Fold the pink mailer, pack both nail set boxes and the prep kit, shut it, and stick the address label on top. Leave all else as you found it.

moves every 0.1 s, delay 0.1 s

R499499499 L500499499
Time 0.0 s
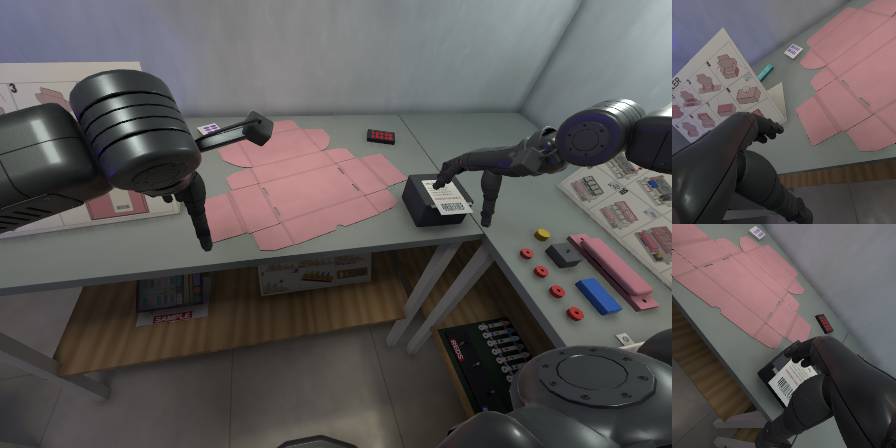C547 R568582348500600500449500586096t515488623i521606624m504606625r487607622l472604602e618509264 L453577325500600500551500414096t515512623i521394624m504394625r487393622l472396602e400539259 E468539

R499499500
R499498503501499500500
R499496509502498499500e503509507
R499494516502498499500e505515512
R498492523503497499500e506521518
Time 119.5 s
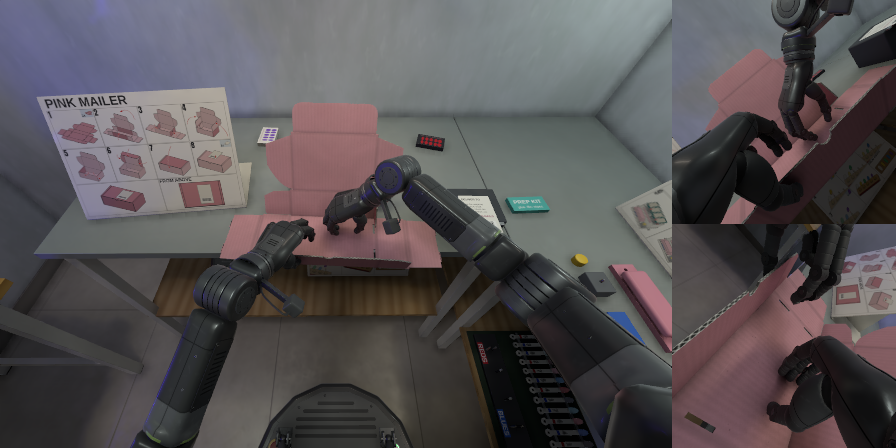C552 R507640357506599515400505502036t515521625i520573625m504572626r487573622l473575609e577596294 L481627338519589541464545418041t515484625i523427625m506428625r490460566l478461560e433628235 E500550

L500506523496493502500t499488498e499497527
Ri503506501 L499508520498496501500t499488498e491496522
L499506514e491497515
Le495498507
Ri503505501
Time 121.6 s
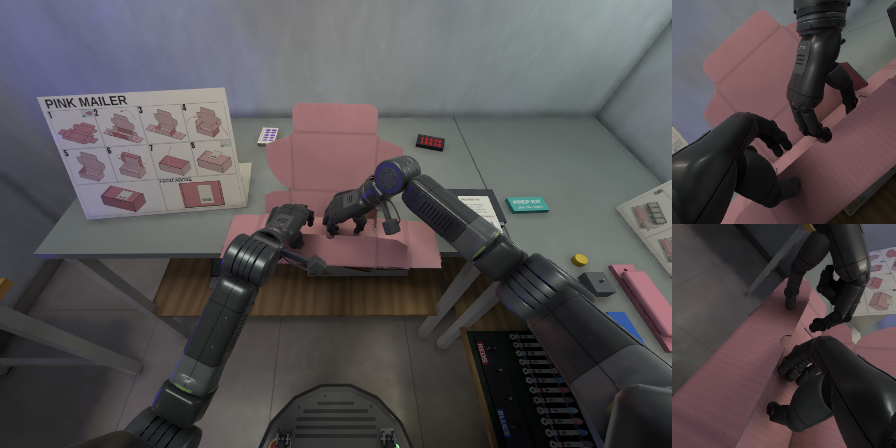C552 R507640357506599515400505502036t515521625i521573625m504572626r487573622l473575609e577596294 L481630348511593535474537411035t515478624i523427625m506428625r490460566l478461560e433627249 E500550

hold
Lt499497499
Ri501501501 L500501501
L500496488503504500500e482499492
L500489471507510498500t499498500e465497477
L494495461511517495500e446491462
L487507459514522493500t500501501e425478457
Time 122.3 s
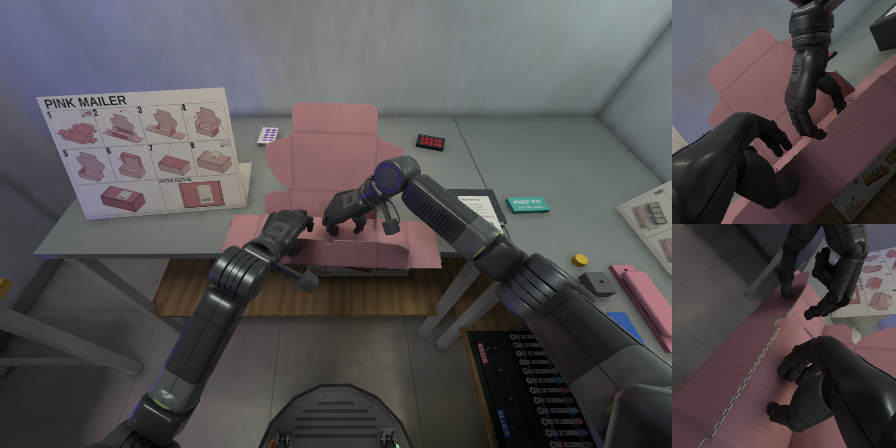C552 R507640357505599514400505502036t515521625i521573625m504572626r487573622l473575609e577596293 L481627341516590540467544416033t514476624i523427625m506428625r490460566l478461560e426626244 E500550

Ri501501501 L474514469506517490500t501501500e420466471
L462513485493508487500t501502500e431460490
L454512497484501485500t501502500e439457503
L453511501480498485500e447455509
L466506502484498490500
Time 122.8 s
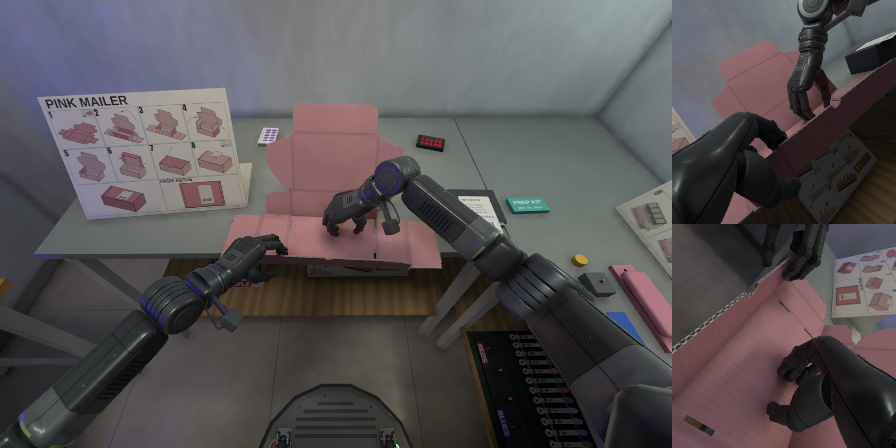C552 R507640357506599515400505502036t515521625i521572626m504572626r487573622l473575609e577596294 L464633330542585531463547420035t515478624i523427625m506428625r490460566l478461560e390609234 E500550

L486502502
hold
Ri501503501
L501499500
hold
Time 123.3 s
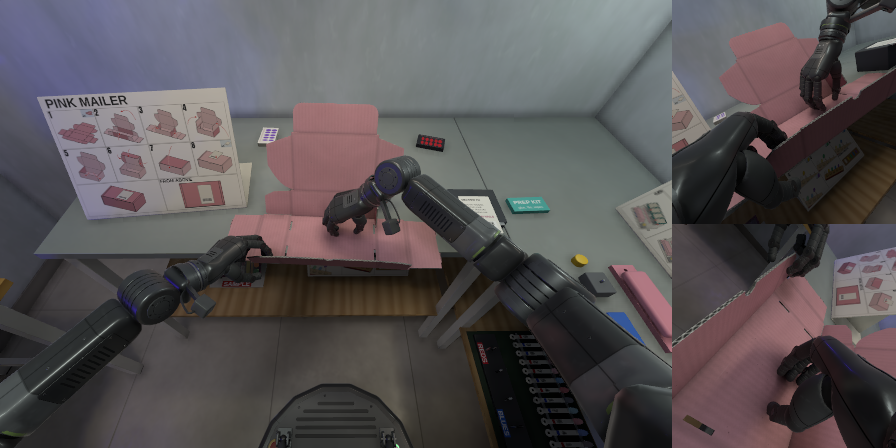C552 R507640357506599515400505502036t515521625i521572626m504572626r487573622l473575609e577596294 L458635330547585522467541415035t515478624i523427625m506428625r490460566l478461560e381601236 E500550

L499499503
Ri501503500 L496496514500502500500
L494492524500504500500
L495490528
L500491528500501500500
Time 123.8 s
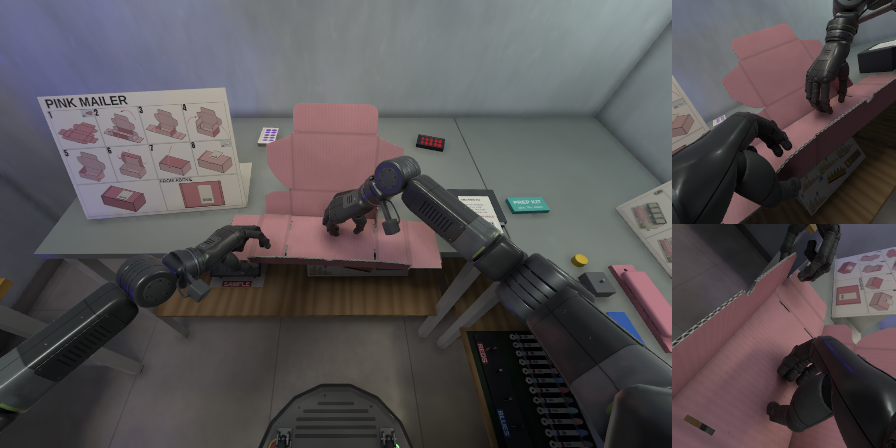C552 R507640357506599515400505502036t515521625i521572625m504572626r487573622l473575609e577596294 L456633337548585521464541416035t515478624i523427625m506428625r490460566l478461560e379597243 E500550

L507492526
L513492524502499500500
L520494521503496502500
L525496515506493504500t499498500
L529497508511491504500
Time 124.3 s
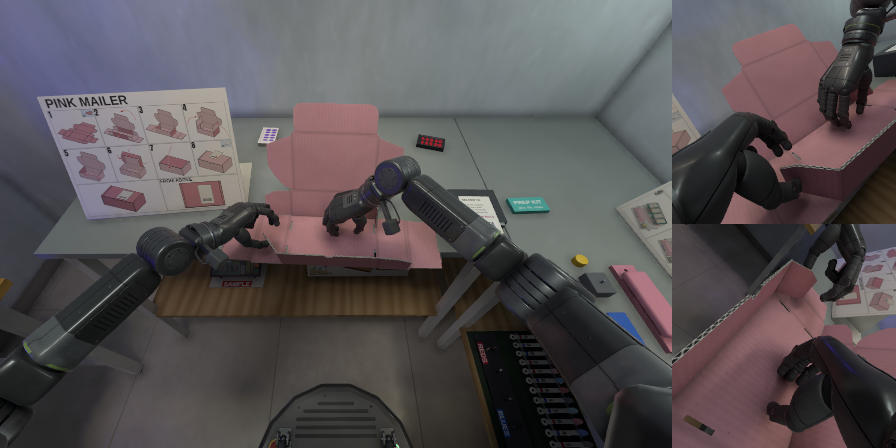C552 R507640357506599514400505502036t515521625i521572625m504572626r487573622l473575609e577596293 L462629350546586525466542416038t515480624i523427625m506428625r490460566l478461560e386602254 E500550

L529499501513491503500t500497500
Ri500503502 L529503497506496502500
L528507495494502504500
L526511494482505508500
L523514493473505510500
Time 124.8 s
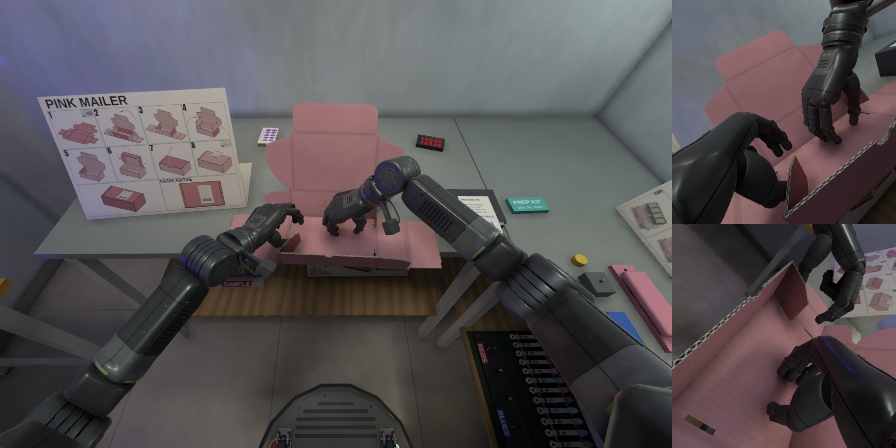C552 R507640357506599515400505502036t515521625i521572626m504572626r487573622l473575609e577596294 L476631350538587531467544416035t514478624i523427625m506428625r490460566l478461560e403616252 E500550

L518515490471503511500
Ri501504500 L514514488475502510500t502500500
L508508492485501506500t502501500
hold
Lt501502500
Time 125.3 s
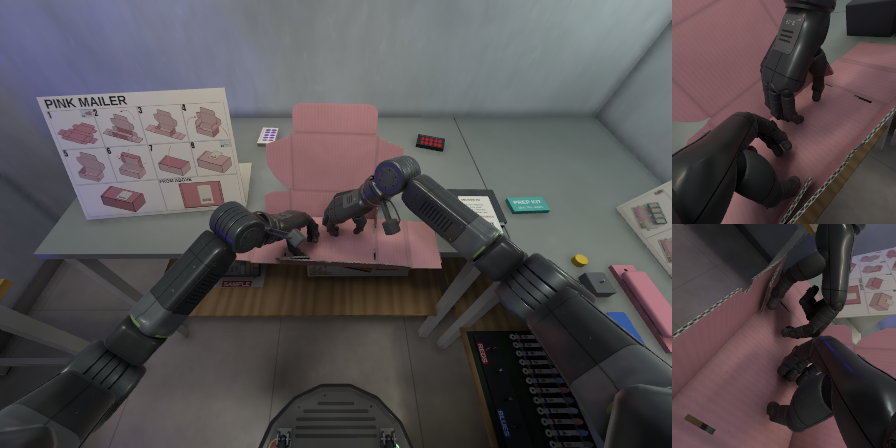C552 R507640356505599514400505502036t515521625i521573625m504572626r487573622l473575609e577596293 L483638343524597493460503409034t515477624i523427625m506428625r490460566l478461560e410614269 E500550

hold
Ri501503501 Lt501503500
L500500500
Lt500503501
hold
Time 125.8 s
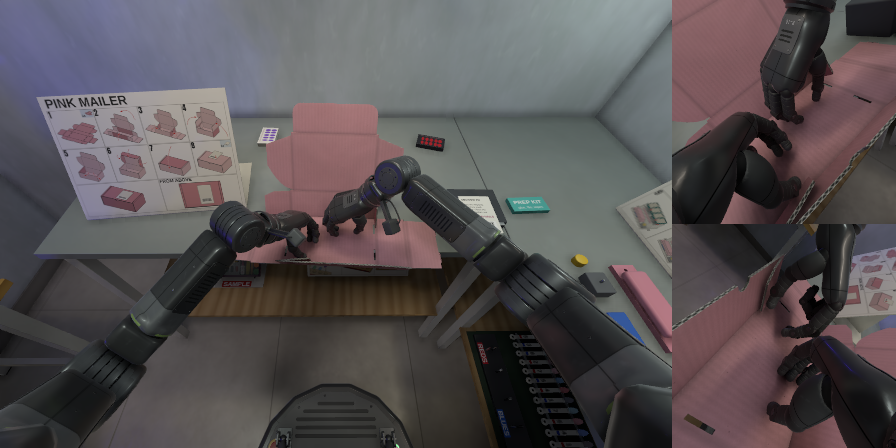C552 R507640357505599514400505502036t515521625i521573625m504572626r487573622l473575609e577596293 L483638344524597493460503409035t516478624i523427625m506428625r490460566l478461560e411614269 E500550

Lt500503501
hold
Lt499503500
hold
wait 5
L498497501504500499500
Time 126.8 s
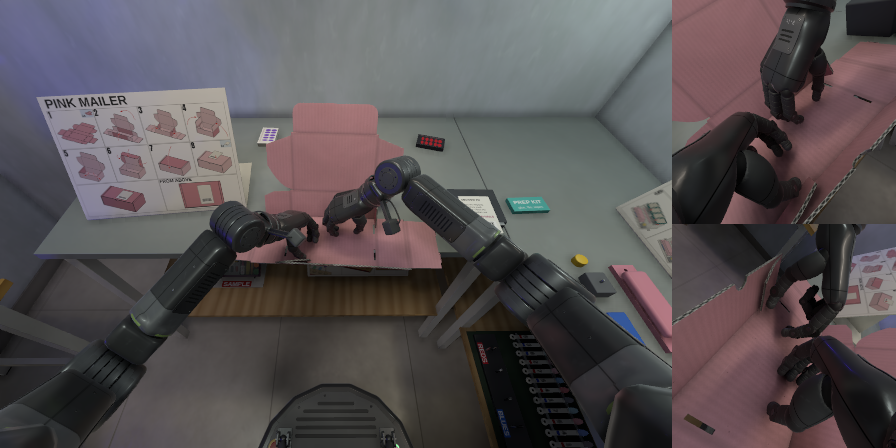C552 R507640357505599514400505502036t515521625i521573625m504572626r487573622l473575609e577596293 L483638344524597493460503409036t515479624i523427625m506428625r490460566l478461560e411614269 E500550

Ri501502501 L492490507516499494500t499503500
L486485511527498489500
L482485509532497487500
L478488507532495488500
L474492505525494491500t500499500
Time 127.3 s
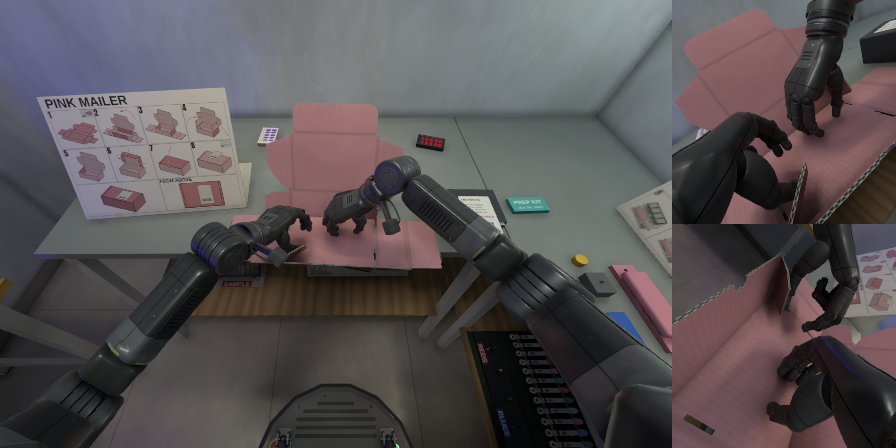C552 R507640357505599514400505502036t515521625i521572625m504572626r487573622l473575609e577596293 L478633348536590525465538415038t514481624i523427625m506428625r490460566l478461560e405616256 E500550

Ri501503501 L472490505517495494500t500498500
L476472504507500495500t501498500
L481459504498504497500
L483462508491503501500
L481477511484499505500t500499500
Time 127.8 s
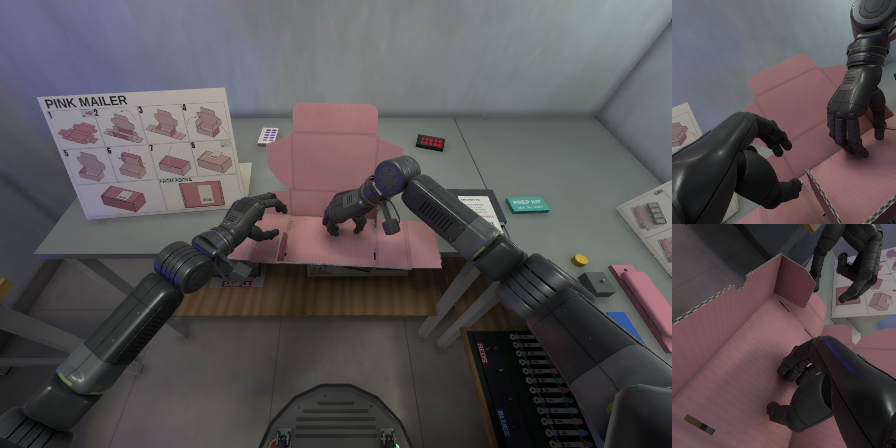C552 R507640357506599515400505502036t515521625i521572626m504572626r487573622l473575609e577596294 L466620352545576546474561425037t515480624i523427625m506428625r490460566l478461560e393610249 E500550

L475496515477496508500
L470512518472495510500
L467518520470495510500
L469519522472493511500
Ri501504500 L480523526482490511500
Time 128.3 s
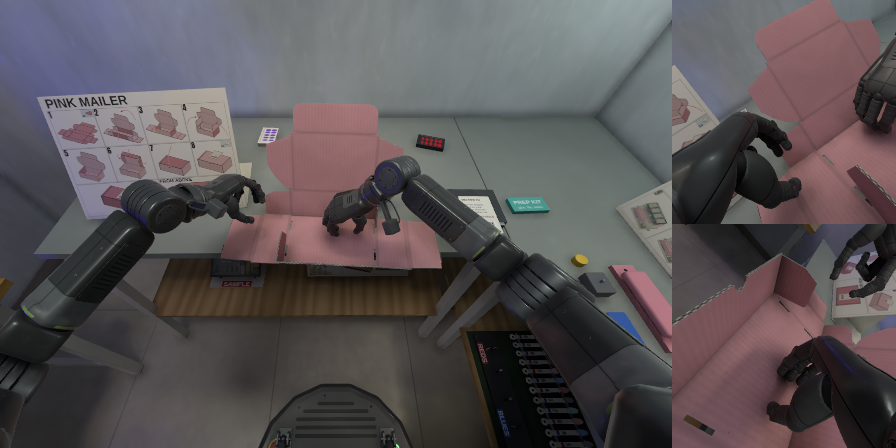C552 R507640357506599515400505502036t515521625i521572626m504572626r487573622l473575609e577596293 L451620359531594511473520406036t515479624i523427625m506428625r490460566l478461560e387597267 E500550

L492528530492487511500
L503531533502485511500
Ri500504501 L511528532505489510500
L516517524498504505500
L518506516489517500500
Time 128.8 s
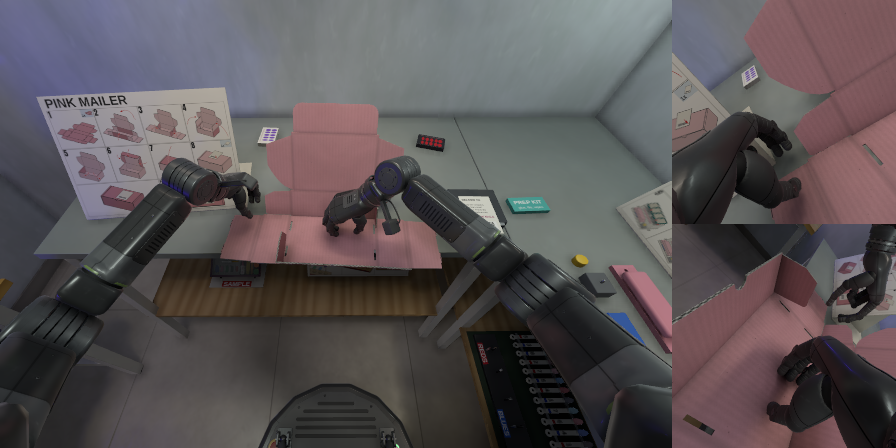C552 R507640356506599514400505502036t515521625i521572625m504572626r487573622l473575609e577596293 L446635374513599502492503400036t515479624i523427625m506428625r490460566l478461560e400598281 E500550

L518501512484523497500
L515498505485522496500
L505492491493513496500
L497488479499504496500
L495487472502499493500
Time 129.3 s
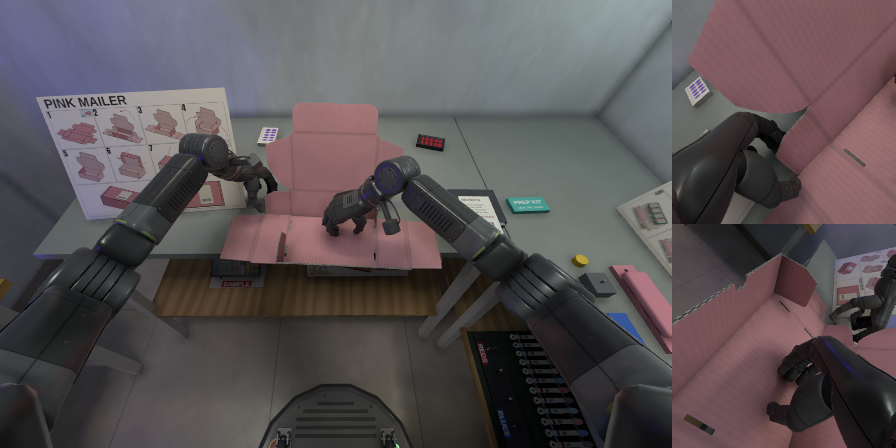C552 R506640356505599514400505502036t515521625i521573625m504572626r487573622l473575609e577596293 L453636377512596476460483410036t515479624i523427625m506428625r490460566l478461560e409591294 E500550

Ri501503502 L501488472504498489500
L509490474504495489500i500502500
L516492477503491491500
L522494480502486494500
L525497483501480497500i501502500
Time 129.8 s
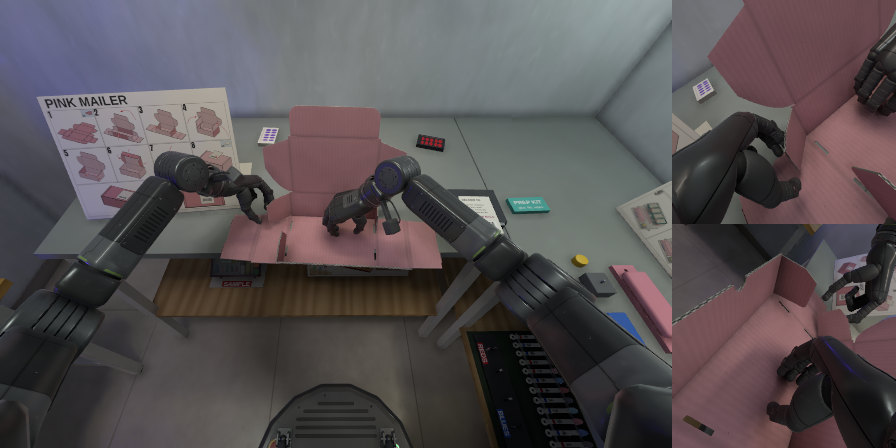C552 R507640356506599514400505502036t515521625i521571626m504572626r487573622l473575609e577596293 L456630364529594483466494406036t515479624i523427625m506428625r490460566l478461560e399597281 E500550

L528499488501476499500
L530501492501474500500
Ri500505500 L531504496503474501500
L530507500504476503500
L529511504504481505500
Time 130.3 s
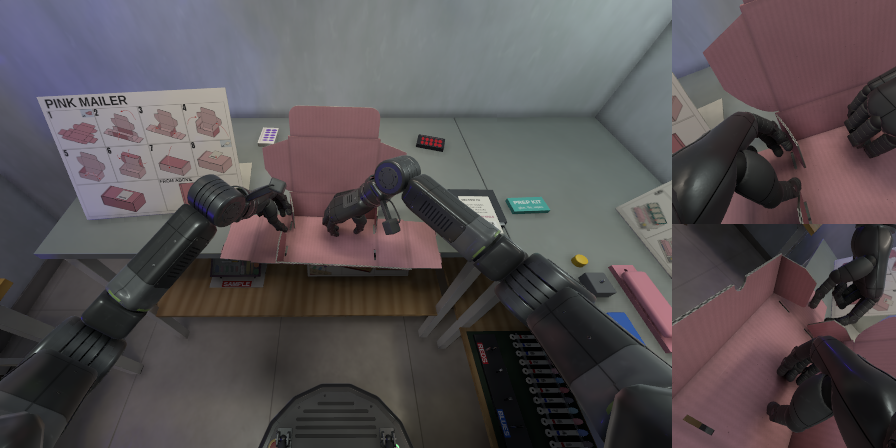C552 R507640357505599514400505502036t515521625i521572626m504572626r487573622l473575609e577596293 L470630358535594501508498400035t515479624i524429625m506428625r490460566l478461560e406607275 E500550

L527513509505485507500i500499500
Ri501504501 L523516513505486508500
L518515513504489508500
L510509508502494505500i500498500
Ri501503501
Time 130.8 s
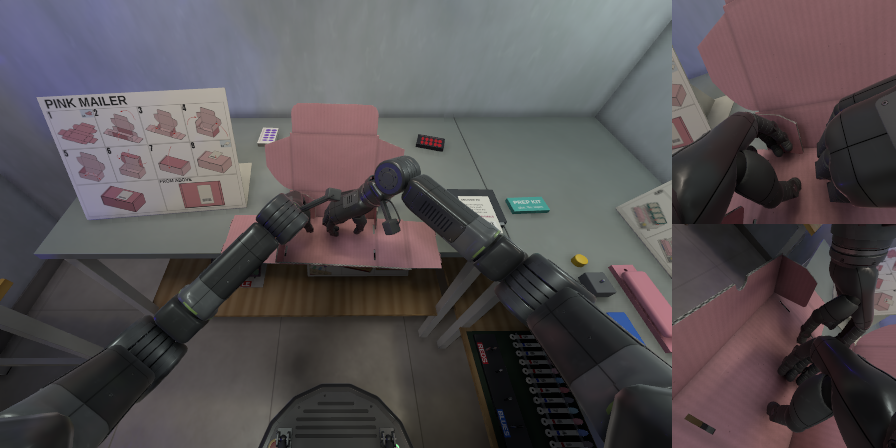C552 R507640356505599514400505502036t515521625i521573625m504572626r487573622l473575609e577596293 L483637363522596518536509407035t515479624i524429625m506428625r490460566l478461560e425614278 E500550

L500500500
Li499498500
hold
Ri501503501
hold
hold
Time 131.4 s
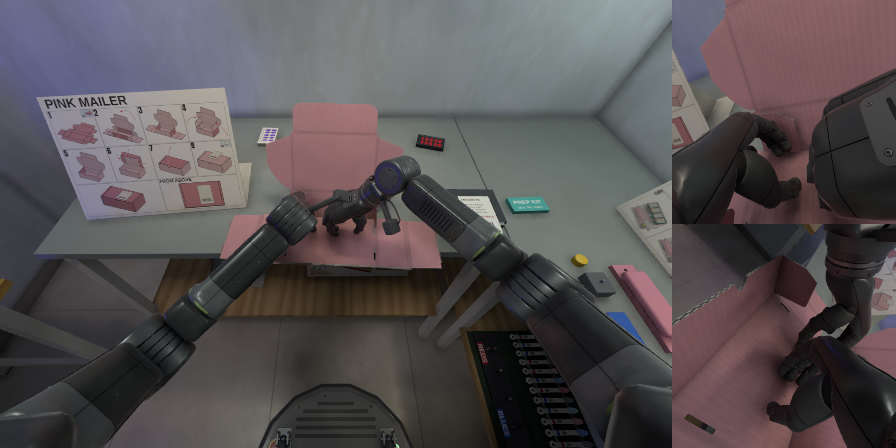C552 R507640357505599514400505502036t515521625i521573625m504572626r487573622l473575609e577596293 L483638364520596519537510408036t515479624i523428625m506428625r490460566l478461560e427614279 E500550

Li501499500
Li501499501
Ri501502501
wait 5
Li500499500
hold
hold
Li501499499
hold
hold
L499498499500501500500
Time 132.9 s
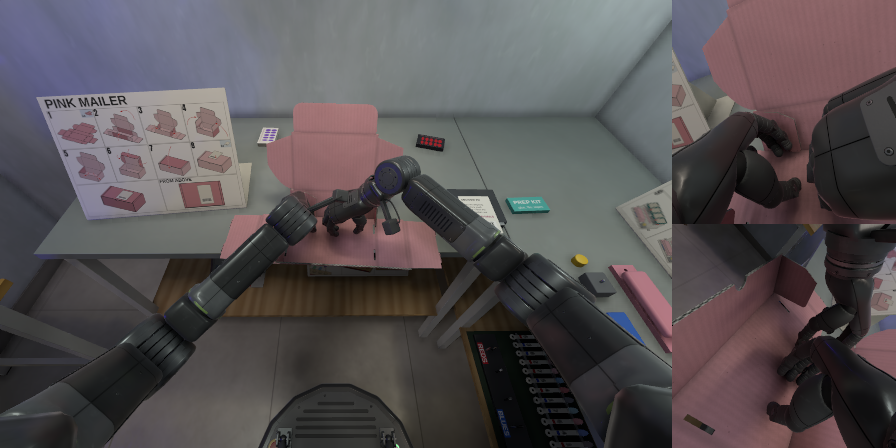C552 R507640357505599514400505502036t515521625i521572626m504572626r487573622l473575609e577596293 L483638364520596519538510408036t515479624i524428625m506428625r490460566l478461560e427614279 E500550

L492492493498505497500
L483486488496510493500i500500501
L476485487495514492500i499500501e460491492
L473488489495516493500
L471491493495520495500
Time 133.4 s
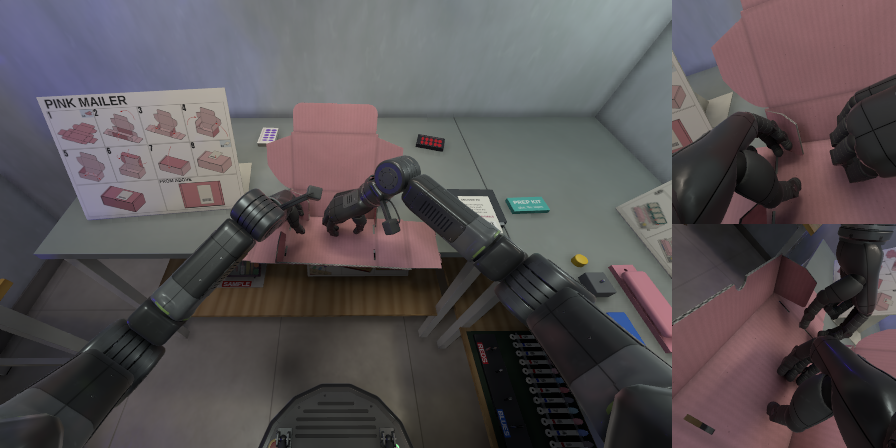C552 R507640357505599514400505502036t515521625i521572626m504572626r487573622l473575609e577596293 L476633359531595509523502403036t515479624i524427626m506428625r490460566l478461560e416612276 E500550

L471491496495524496500
L474474501497523498500
L478458502500521499500
L481461494507522498500
L483475484513523496500
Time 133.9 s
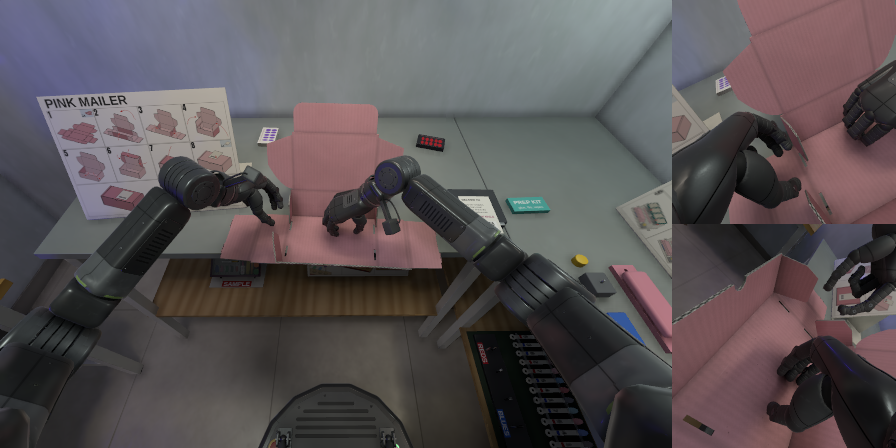C552 R507640356505599514400505502036t515521625i521572626m504572626r487573622l473575609e577596293 L463620357535593492482498402036t515479624i523427626m506428625r490460566l478461560e398600277 E500550

Ri500503500 L482487476516522496500
L481495474517520497500
L481502474517517497500
L481507474517515497500
L481510475518512497500
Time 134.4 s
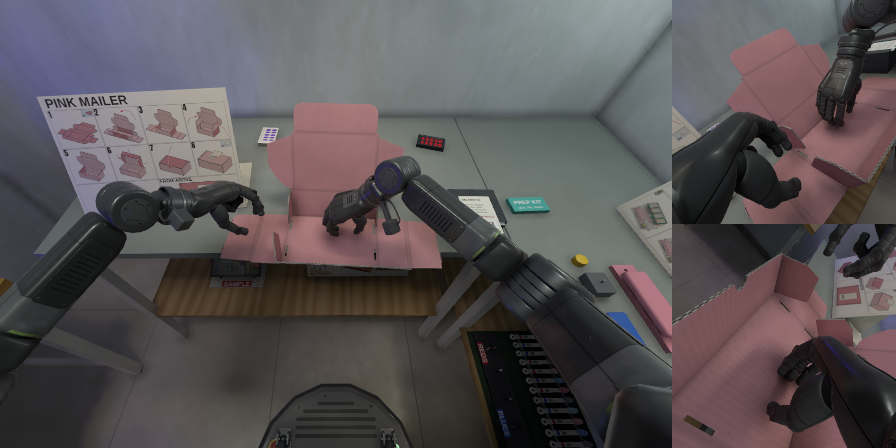C552 R507640356506599514400505502036t515521625i521572625m504572626r487573622l473575609e577596293 L453616345540591507449528419036t515479624i523427626m506428625r490460566l478461560e382595261 E500550

L481513476518509497500
Ri501503501 L482518479517505497500
L483522482517501497500
L484525485516498496500
Ri501503502 L485528488516496496500
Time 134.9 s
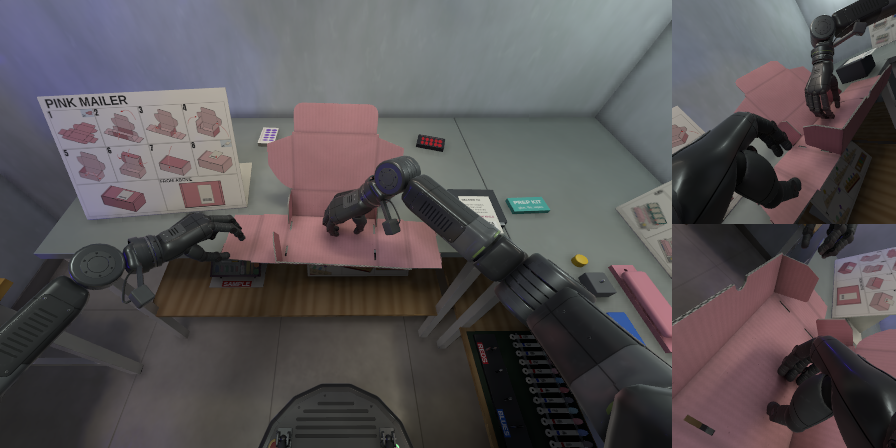C552 R507640357506599514400505502036t515521625i521572625m504572626r487573622l473575609e577596294 L442625335547582531444555438036t515479624i523427626m506428625r490460566l478461560e377595237 E500550

L486537493516499492500
L487545497516504488500
L492536499514505489500
L499517501507503494500
hold
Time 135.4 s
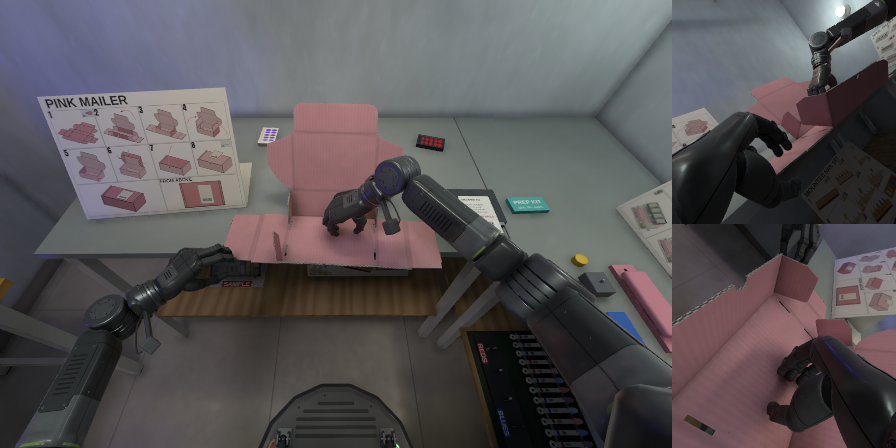C552 R507640357506599515400505502036t515521625i521572626m504572626r487573622l473575609e577596294 L436642333561562550456578456036t515479624i523427626m506428625r490460566l478461560e401616226 E500550

Ri501504500 L502500501
hold
hold
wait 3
L502499511
L502499521
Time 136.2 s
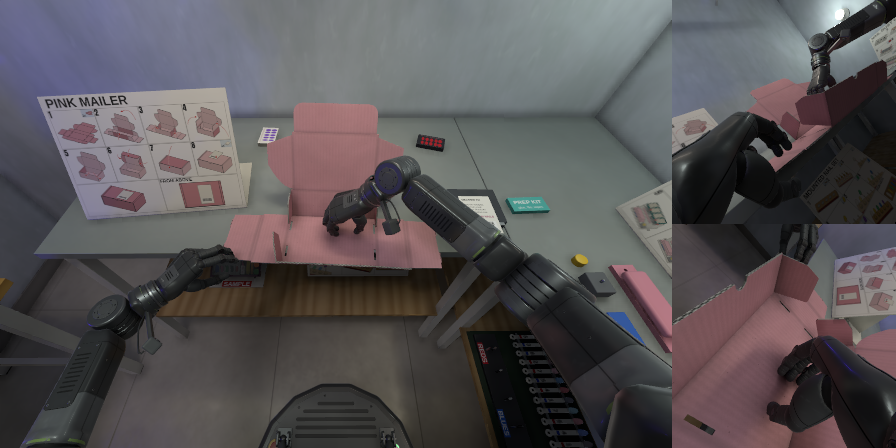C552 R507640357506599515400505502036t515521625i521572625m504572626r487573622l473575609e577596294 L436642333561562550456578456036t515479624i523427626m506428625r490460566l478461560e402617227 E500550

Ri502503501 L502499525
L502497522
L502482514500500501500
L504465506499500502500e482490499
L508458502e477486496
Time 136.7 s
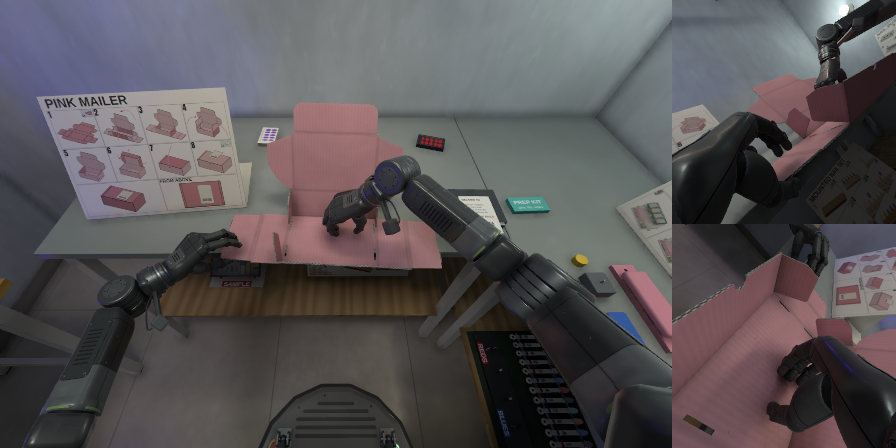C552 R507640357506599514400505502036t515521625i522572625m504572626r487573622l473575609e577596293 L437639343561562549456578457036t515479624i523427626m506428625r490460566l478461560e402618236 E500550

Ri501504501 L513459501498500502500e479486499
L519461502498500502500e482486502
L524463503499500502500e482486506
L529468502499500501500
Ri500504502 L533472501498500501500t500498500
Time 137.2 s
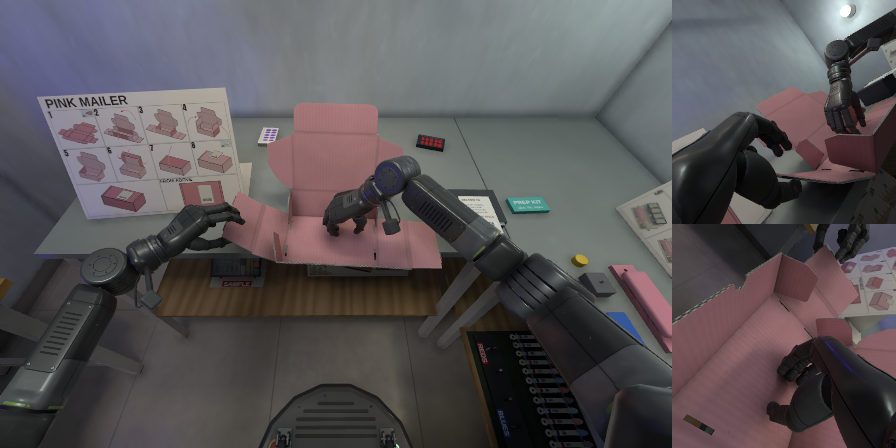C552 R507640357506599515400505502036t515521625i521572625m504572626r487573622l473575609e577596294 L445618344558566547452575454038t515480625i523427626m506428625r490460566l478461560e391610237 E500550

L537476500498500502500t500497499
Ri500504501 L539481499498500502500
L541488499
L536493499499500500500e500496518
L506499500t501498500e494492504
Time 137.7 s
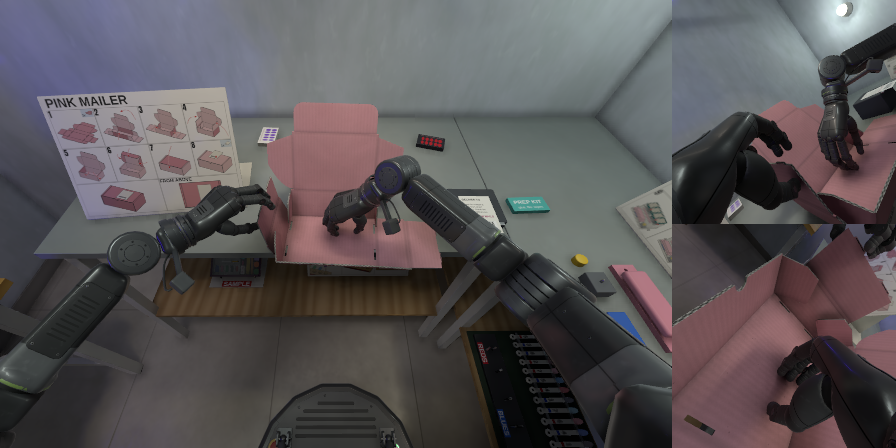C552 R507640357506599514400505502036t515521625i521572626m504572626r487573622l473575609e577596294 L464608344556569545450572452036t514479624i523427626m506428625r490460566l478461560e384602247 E500550

Ri501504501 L471505501501500499500e492495486
L455514502502500498500e502508475
L455520500502500498500e514518474
L462522491502500498500t501500501e515517471
L471522480t501501501
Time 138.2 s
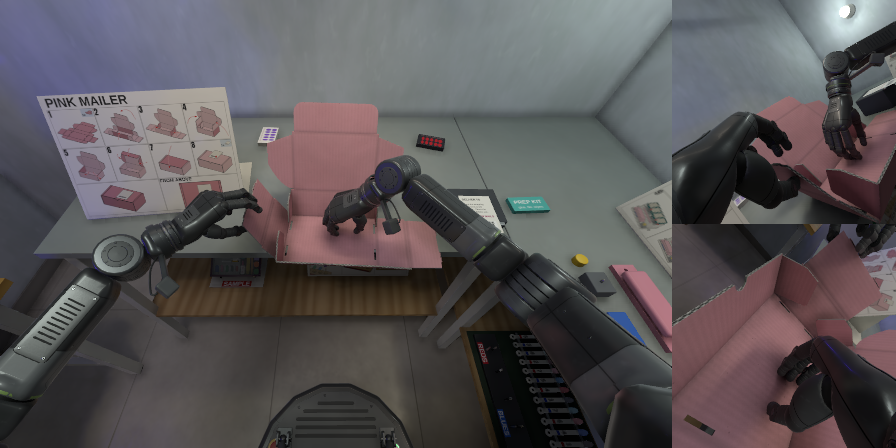C552 R507640357506599514400505502036t515521625i521572626m504572626r487573622l473575609e577596294 L452612344558567546452574453034t515477624i523427626m506428625r490460566l478461560e385604241 E500550

L481516466501500499500t500501500
L491507457t500501500
L498502469
Ri501505500 L500500488
hold
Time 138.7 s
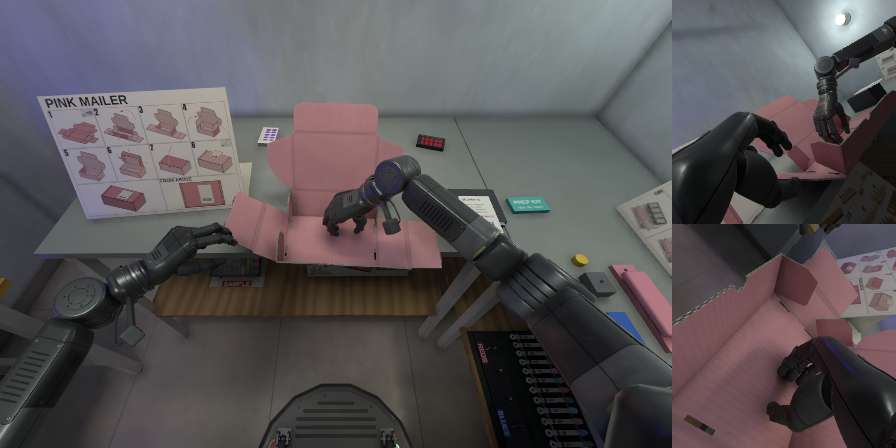C552 R507640357506599515400505502036t515521625i521572626m504572626r487573622l473575609e577596294 L443618329559565548453576454036t515478624i523427626m506428625r490460566l478461560e388606222 E500550

Ri502504500 L501500501
hold
Lt500503501i500496501m500498501
Lt500513502i500486502m500490502r500503509l501500502
Ri501504502 Lt500524501i498478501m499479502r498491538l501500523
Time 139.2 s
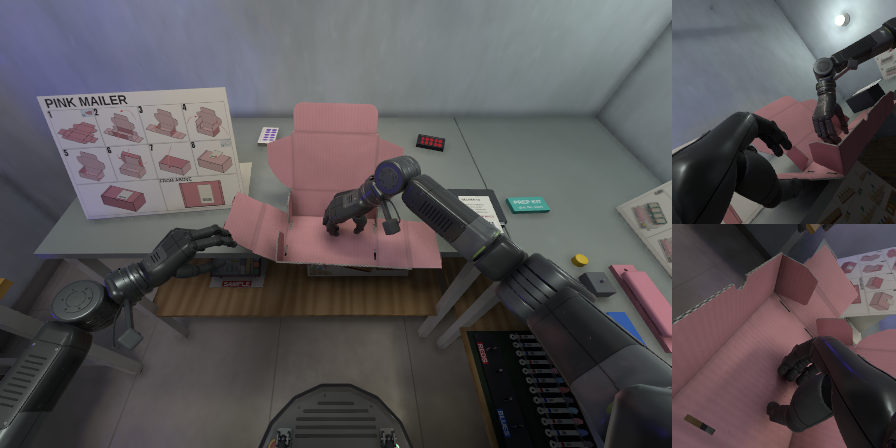C552 R507640357506599515400506502036t515521625i521573625m504572626r487573622l473575609e577596294 L443619328559565548453576454040t515480625i523425626m506427626r490460566l478461560e388606221 E500550

Lt500528498i498473498m498475501r497458554l498479545
Lt500521496i498481496m498476498r496439544l492445542
Ri501504501 Lt500511497r499447517l492441520
Lr501470500l496461500
Li500499500r501486497l500484494
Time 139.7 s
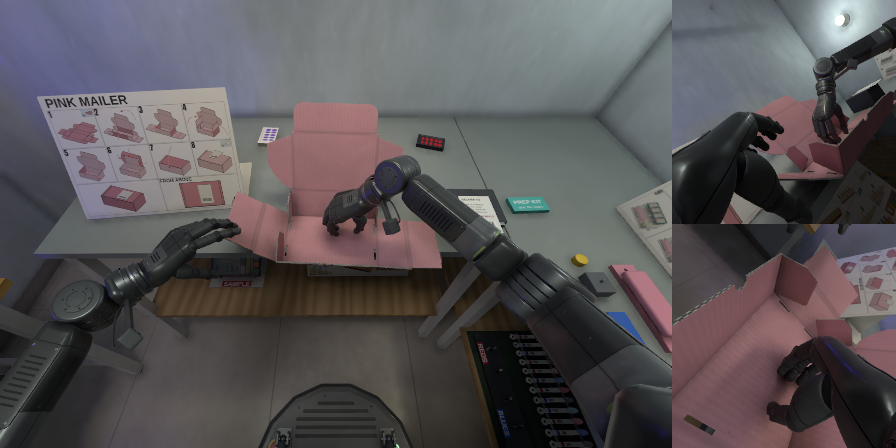C552 R507640357506599515400505502036t515521625i521572626m504572626r487573622l473575609e577596294 L443619328559565548453576454096t515511623i521395624m504395626r487403623l472408608e388606221 E500550

Ll501493497
Ll500494497
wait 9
Ri501504500
hold
hold
Ri501504501
hold
hold
hold
hold
hold
hold
Ri501503502
hold
hold
hold
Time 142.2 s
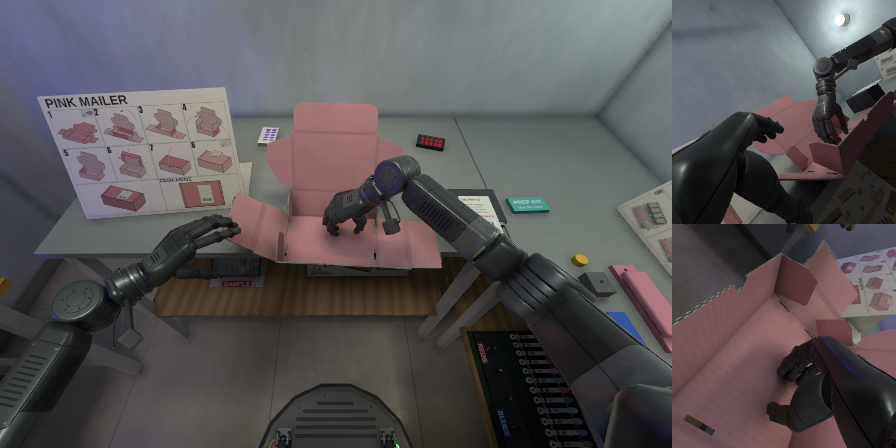C552 R507640357506599515400505502036t515521625i521572626m504572626r487573622l473575609e577596294 L443619328559565548453576454096t515512623i521394624m504394625r488393621l472396602e388606221 E500550

hold
hold
hold
hold
Ri501505500
hold
hold
hold
hold
hold
Ri501504501
hold
hold
hold
hold
hold
hold
hold
hold
hold
hold
Ri501503502
hold
hold
hold
Ri501504500
hold
hold
hold
Ri501504501
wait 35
Ri501504500
hold
hold
Ri501504501
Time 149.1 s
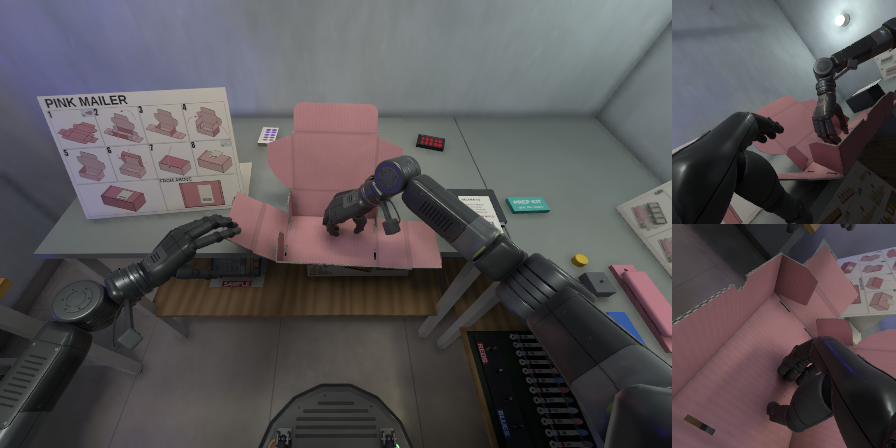C552 R507640357506599515400506502036t515521625i521573625m504572626r487573622l473575609e577596294 L443619328559565548453576454096t515512623i521394624m504394625r488393621l472396602e388606221 E500550

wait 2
R507482499499502498500 L512478502500501502500t500490501i500509501m500505500r500506500l500503502e482484509
R511458499499503498500 L522459504499504506500t500485501i500515501m500511500r500512500l500508504e465467523
R514443499500503500500i500499500 L527465509498510514500t500485501i500514501m500512500r500513500l500509504e459457544
R518448494500502501500i499496500 L525483514497515520500t500487500i500512500m500512500r500513500l500508504e473468558
R524460487499509505500 L523493517496517524500t500487500i500512500m500512500r500513500l500506503e495489562
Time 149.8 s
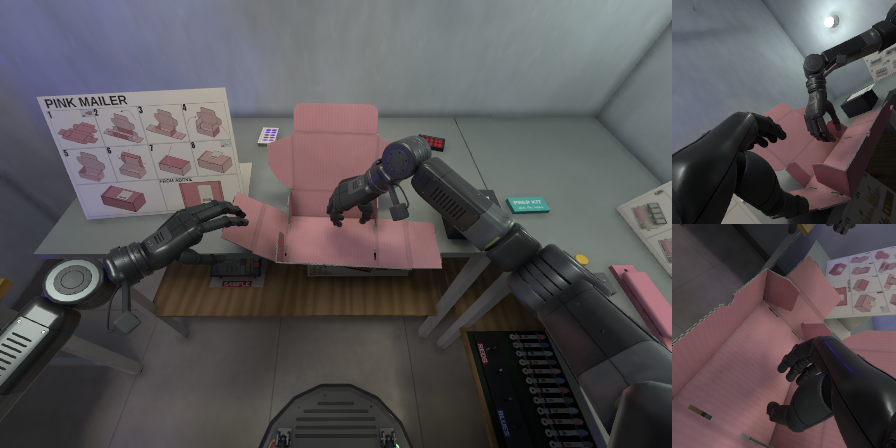C552 R511626356507599514400507505038t515521625i522576626m504572626r487573622l473575609e582592295 L450608329555572542442570457078t515499624i521408625m504404625r488404621l472403606e377595231 E500550

R528475479497518512500 L522498518495518525500t500486500i500511500m500512500r500513500l501510502e515507563
R531487472497524517500 L524498519496519527500t500487500i500512500m500512500r500512500l501510501e524508568
R532496470497527518500 L525498518496519527500t500492500i500505500m500512500r500511500l500511500e527498570
R531499469496529519500 L525498518496519527500t500498500i500505500m500505500r500505500l500510500
R530500469496529520500 L525499518496519527500t500499500m500505500r500504500l500506500
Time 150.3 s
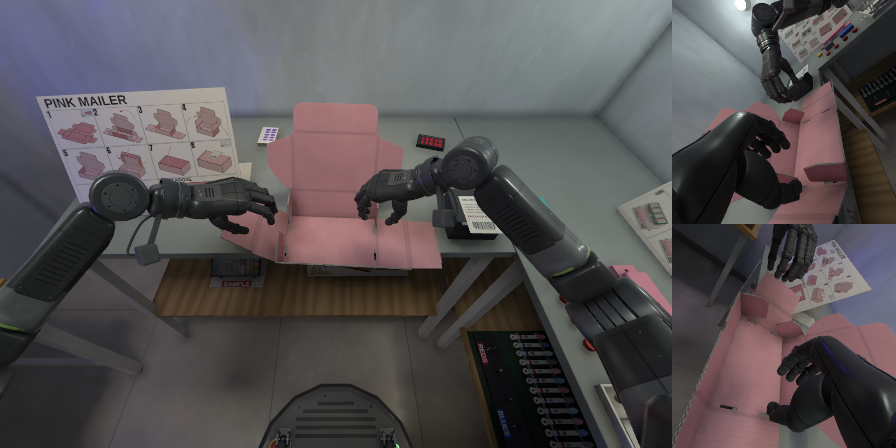C552 R524613344490599511408486538036t515521625i521572626m504572626r487573622l473575609e601595278 L461607338526594522407530480041t515480624i521425626m504422625r488423621l473418609e383593266 E500550

R530501469497529520500 L529505520497516523500t500497500i500504500m500501500l500504500
R530501468497529519500e526505428 L537513524497512518500t500501500i500501500r500500501l500501500
R528502468496528519500e519501428 L540522524498507510500t500497500i500502500m500501500r500501500l500501500
R526505470496528518500e517492431 L537529521500503504500t500501500i500499500m500502500
R516519477498521514500e505497445 L528538515t500499500r500501500
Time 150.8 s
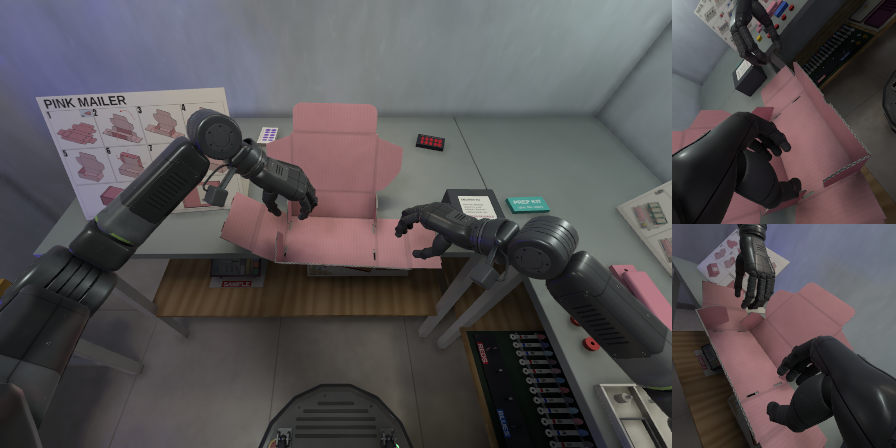C552 R538614328462591519451463579036t515521625i521572626m504572626r487573622l473575609e616599241 L477613350494599513400493505037t515479624i521428626m504426625r488426622l472425609e406587295 E500550

R500540487499511507500e488513464 L517547507t500501500i500499500
R488549504499505503500e475527489 L508547502
R479542521e470532512 L504538500
R481527523 L502528500
R490510511 L501521500
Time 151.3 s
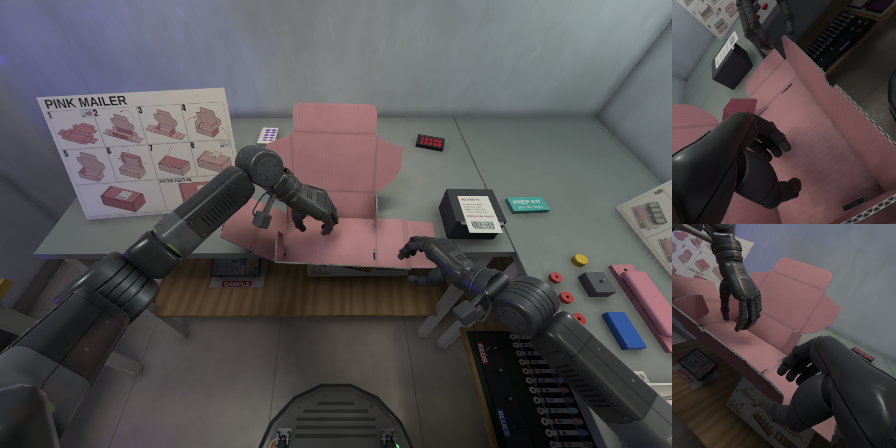C552 R537632326454585526474459588036t515521625i521572626m504572626r487573622l473575609e609606228 L487635354493599513400492505036t515479624i521428626m504428625r488427622l473425609e416595295 E500550

R500498508 L500514499
R504492514
R502489522 Li500497501
R497488525501500500500 Li501496501
R492488524501501499500 Li501495501
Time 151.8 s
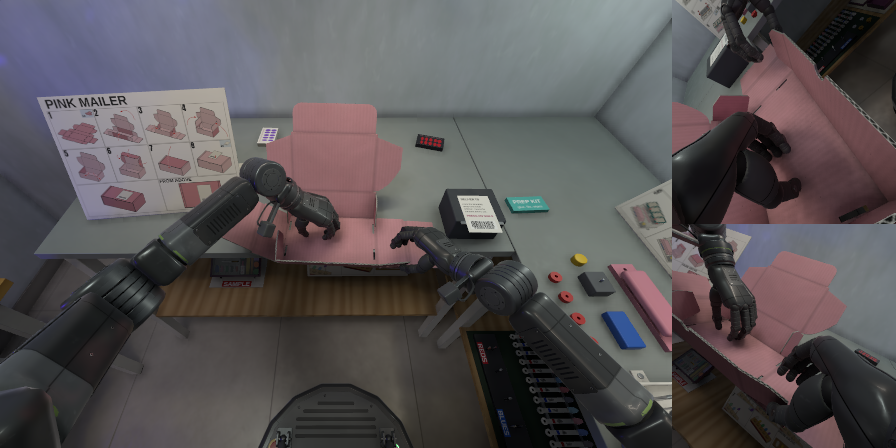C552 R536632335454585526474459588037t515521625i521572626m504572626r487573622l473575609e607608236 L488640355494599514400494505035t515479624i520431625m504428625r488427622l473425609e417597294 E500550

R487489521501502498500 Li501494501
R481491517504504497500 Li501494502
R477494513508508496500t501503500 Li501493502
R474496508510509496500
R473499503510507497500t501503499 Li501492502
